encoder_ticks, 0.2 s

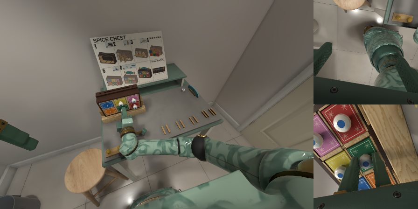R joints 41 4 -79 85 -33 -84 41, 540 57 897, 100 8 -1, -3 27 -96, 22. L joints 147 69 -109 136 161 -119 106, 307 275 1125, 0 0 -100, 0 -100 0, 110. Torso joints 312. Base. Head -16 48. Camera 152 -21 1346, 64 -18 -74, -27 -96 0
2513,2091,1153,3011,1674,1092,2520,22,3718,2838,804,3601,3877,694,3259,110,312,0,0,2048,1869,2595

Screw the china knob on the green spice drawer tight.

2512,2090,1154,3007,1666,1095,2534,37,3717,2838,803,3601,3877,695,3259,110,312,0,0,2048,1871,2596
